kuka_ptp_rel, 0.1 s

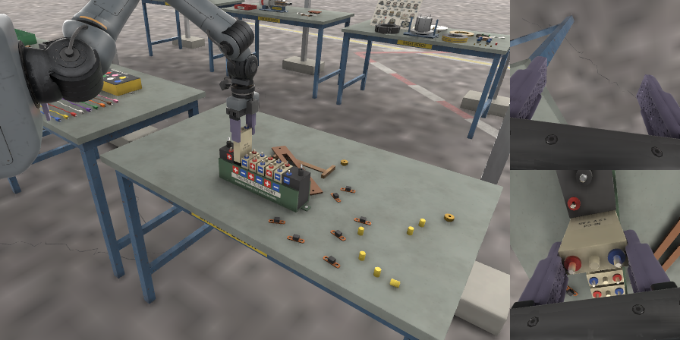R joints 131 30 98 113 49 21 -86, 135 -660 171, 0 0 -100, 47 -89 0, 58. L joints 45 -20 -23 66 6 -115 24, 578 -52 148, 0 0 -100, 0 100 0, 94. Torso joints 394. Base. Camera -808 -280 660, 78 -35 -52, -40 -91 1

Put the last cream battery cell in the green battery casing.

R: PTP_REL {A1 -0.39, A2 0.32, A3 0.63, A4 -0.11, A5 -0.24, A6 -0.49, A7 0.10}
R: GRIP(47.6)
